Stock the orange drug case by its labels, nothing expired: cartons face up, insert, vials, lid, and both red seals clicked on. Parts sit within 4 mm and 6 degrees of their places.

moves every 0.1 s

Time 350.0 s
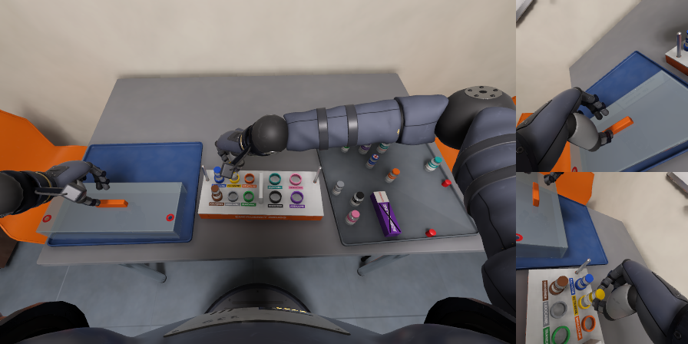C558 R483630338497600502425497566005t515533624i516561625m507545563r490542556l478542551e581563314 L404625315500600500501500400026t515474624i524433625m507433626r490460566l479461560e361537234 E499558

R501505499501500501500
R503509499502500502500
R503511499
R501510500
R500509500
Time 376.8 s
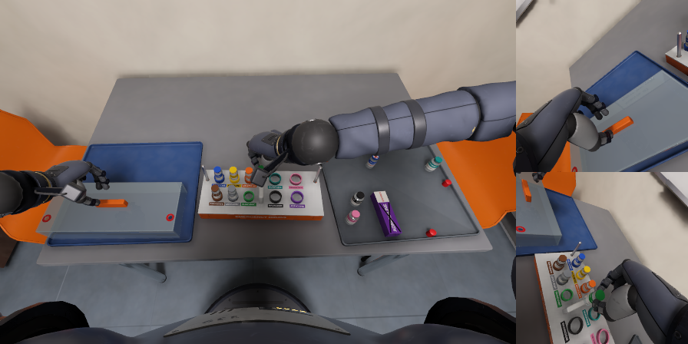C558 R500621327498600502436497577006t515531624i516560625m507545563r490542556l478542551e596553309 L404625315500600500501500400026t515474624i524433625m507433626r490460566l479461560e361537234 E499558

R478527487e475523509
R487521492500501500500e483516505
R495510496
hold
Rt503510497r500501500
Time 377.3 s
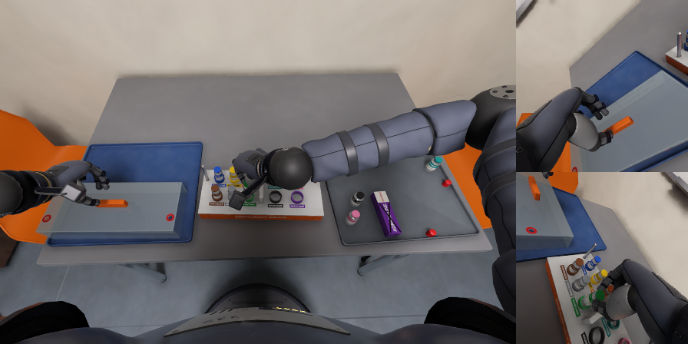C558 R494630323498600503437496578006t515531624i516560625m507545563r490542556l478542551e588561311 L404625315500600500501500400026t515474624i524433625m507433626r490460566l479461560e361537234 E499558

hold
R500502500501500500500
R500507500502500499500
R500510499t500510497
R501510499501500499500
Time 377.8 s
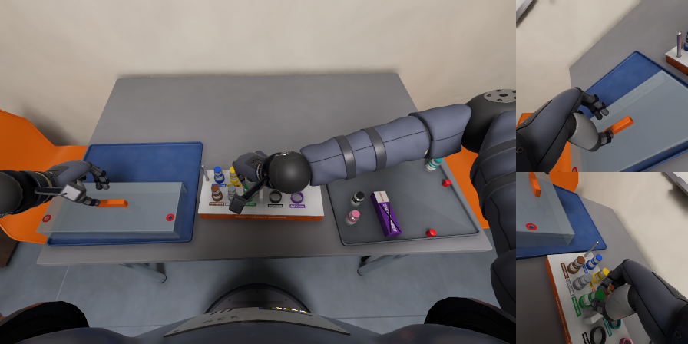C558 R494632323499600504437496578006t517531624i516560625m507545563r490543556l478542551e588563311 L404625315500600500501500400026t515474624i524433625m507433626r490460566l479461560e361537234 E499558

R501509500
R500509500
R500507500
hold
hold
